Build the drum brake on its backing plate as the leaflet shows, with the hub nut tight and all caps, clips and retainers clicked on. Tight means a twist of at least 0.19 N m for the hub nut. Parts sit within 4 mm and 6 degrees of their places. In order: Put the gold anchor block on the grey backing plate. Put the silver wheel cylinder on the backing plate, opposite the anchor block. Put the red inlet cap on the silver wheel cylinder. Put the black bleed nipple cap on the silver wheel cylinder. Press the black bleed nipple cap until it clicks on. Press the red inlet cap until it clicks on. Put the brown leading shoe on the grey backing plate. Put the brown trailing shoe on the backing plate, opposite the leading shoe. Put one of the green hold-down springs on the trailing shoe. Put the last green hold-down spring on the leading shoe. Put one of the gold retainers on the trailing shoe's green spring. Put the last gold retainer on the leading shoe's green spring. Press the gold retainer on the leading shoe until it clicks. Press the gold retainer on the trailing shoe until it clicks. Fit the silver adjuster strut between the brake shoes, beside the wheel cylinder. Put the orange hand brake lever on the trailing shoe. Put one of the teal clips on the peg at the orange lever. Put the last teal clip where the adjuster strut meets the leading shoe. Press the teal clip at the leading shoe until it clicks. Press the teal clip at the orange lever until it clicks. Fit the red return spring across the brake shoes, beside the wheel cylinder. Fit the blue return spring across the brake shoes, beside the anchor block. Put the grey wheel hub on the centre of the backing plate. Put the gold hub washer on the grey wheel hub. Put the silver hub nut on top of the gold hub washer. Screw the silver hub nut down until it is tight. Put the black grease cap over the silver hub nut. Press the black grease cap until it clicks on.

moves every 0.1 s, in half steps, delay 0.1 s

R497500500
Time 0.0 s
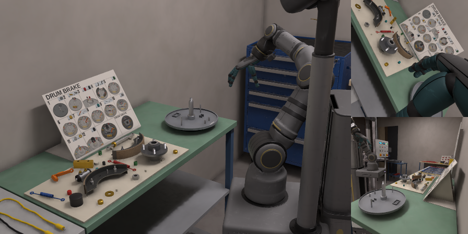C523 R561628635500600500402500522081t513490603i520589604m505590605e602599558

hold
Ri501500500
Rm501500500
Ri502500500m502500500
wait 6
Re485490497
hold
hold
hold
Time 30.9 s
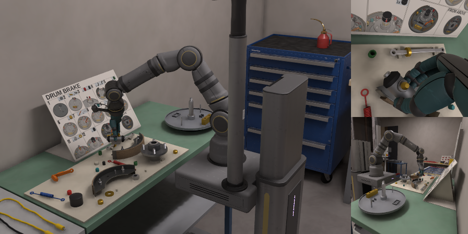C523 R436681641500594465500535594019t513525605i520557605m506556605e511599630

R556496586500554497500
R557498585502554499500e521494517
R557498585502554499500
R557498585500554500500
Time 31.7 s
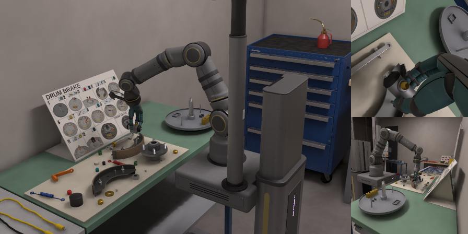C523 R452681666482594470550535579019t513525605i520557605m506556605e517597634

R556498586502556499500
R556498583502556499500
R556498583502554499500
R555498582500554500500
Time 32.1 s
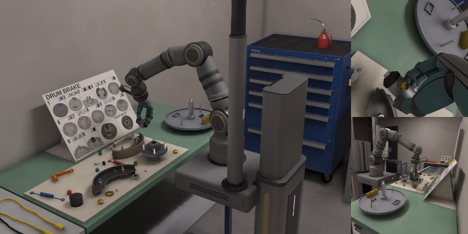C523 R460681679474594477571535562019t513525605i520557605m506556605e518597637

R556498583500554500500
R555498582500554500500
R556500583500554500500
R555502582500554500500t501511497i500494498m499493497
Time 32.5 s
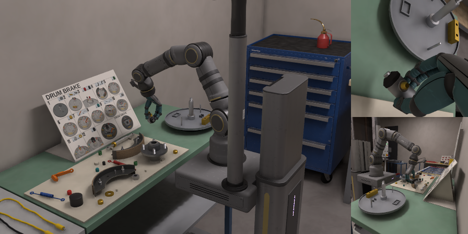C523 R468681692469594485585535540019t513525605i520557605m506556605e519599641

R556502583500554500500
R553502583500554500500
R553502583500554500500
R553502583500554500500e505534549
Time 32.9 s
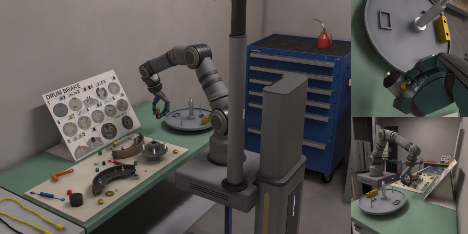C523 R476681704466594494593535514019t513524605i520556605m505556605e518602647

R555502582502554499500
R555504582502554499500
R555504582502554499500
R553506583501554502500
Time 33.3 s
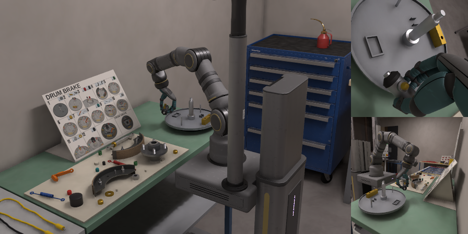C523 R484682717466594504593535488019t513524605i520556605m505556605e518608654

R552508581501554502500
R549518574501550502500
R541526564500542500500
R528524544500530500500
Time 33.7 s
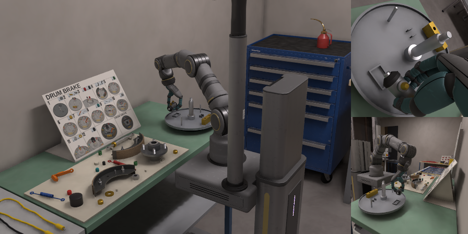C523 R491683729468594513586535463019t513524605i520556605m505556605e519616662

R517516525
hold
hold
hold
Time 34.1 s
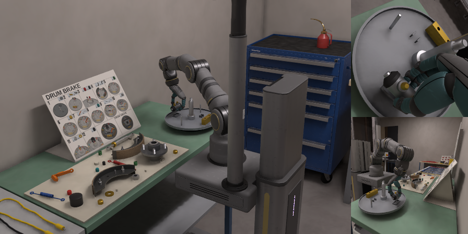C523 R495686735470594517580535452019t513524605i520556605m505556605e519622667

hold
hold
hold
R499498498t499512497m500494498
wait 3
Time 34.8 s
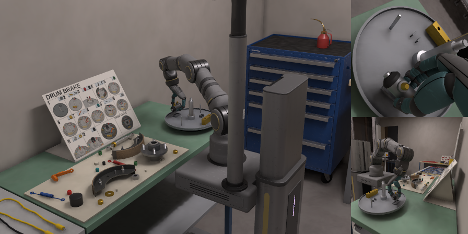C523 R495686735470594518580535452019t513524605i520556605m506556605e519622667

hold
R500504500500500493500
R498508501498502484500
R497514502496502478500t502512497
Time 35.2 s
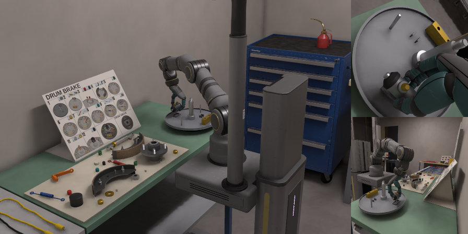C523 R495687735471594517581534452019t512524605i520556605m506556605e519623667

R496516501497502477500
R496514501498502481500
R497512500
R500510500
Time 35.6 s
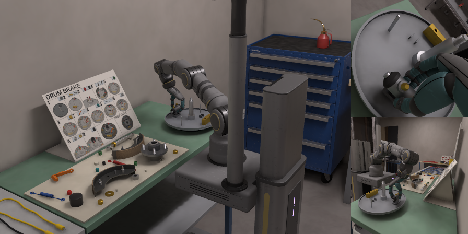C523 R495689735482597516583524450019t513524605i520556605m506556605e515629668

R500508500
R497504500
R496502498
R493500498
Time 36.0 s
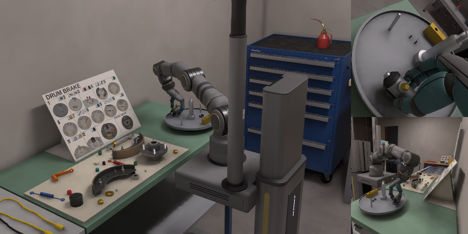C523 R495691735483597516584523450019t513524605i520556605m506556605e514632669

R493500498
R496498498499500506500
R499500498500500510500
R502500499501500514500
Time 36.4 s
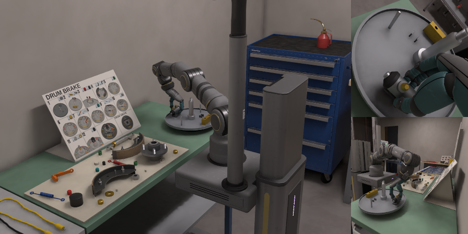C523 R494691735482597516583524450019t513525605i520556605m506556605e514632669

R502500499502500516500
R503500498502500516500
R503500498502500516500
R503500500502500516500
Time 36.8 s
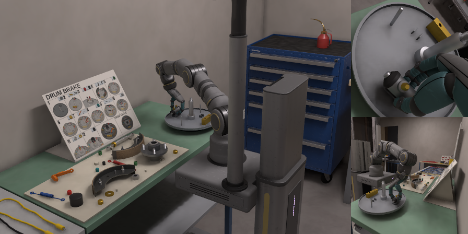C523 R494691735475595517581530450019t513525605i520557605m506557605e516627668

R503500500502500516500
R503502500
R503504500
R504506502
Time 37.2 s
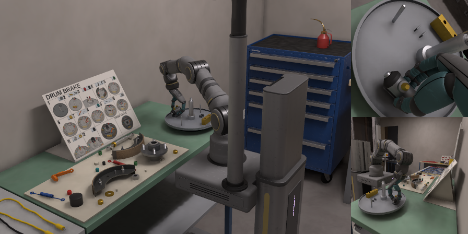C523 R494691735468593518579537451019t513525605i520557605m506557605e519623667

R504506502499500498500
hold
R503502500
hold
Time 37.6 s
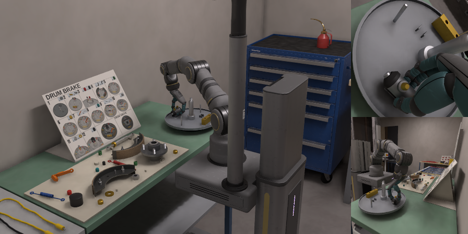C523 R495692735468593518579536451019t513525605i520556605m506556605e519623667

hold
R501502502t501509497i499496499m499495498
Rt500503499i500499500m500498500
Rt501500500i500501500m500501500
